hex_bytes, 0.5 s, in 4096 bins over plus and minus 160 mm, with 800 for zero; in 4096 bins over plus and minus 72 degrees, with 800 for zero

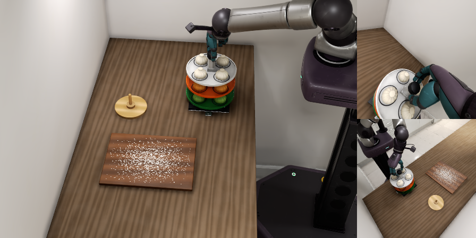R 116 1096 1427, 0 100 0, -6 0 100, 38, tips 15 20 124, 23 73 126, 7 73 126, -10 40 66, -21 39 59. Base. Camera 1309, 0 71 71, 100 0 0

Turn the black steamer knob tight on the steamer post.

8048078017FA7FB9FBD9581088B7E97F97907EB7F379B7ED800800800800800800800800800
